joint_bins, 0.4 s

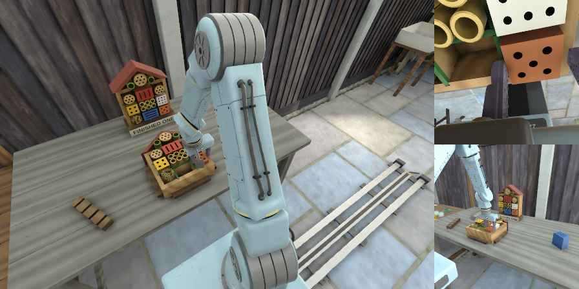R joints 16 32 13 125 -23 29 1, 468 -41 95, 0 0 -100, 1 -100 0, 54. Torso joints 529. Base. Camera 7 143 715, 57 -35 -74, -53 -85 0

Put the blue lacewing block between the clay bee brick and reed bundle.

152 123 138 116 123 149 90 230 128 128 128 128
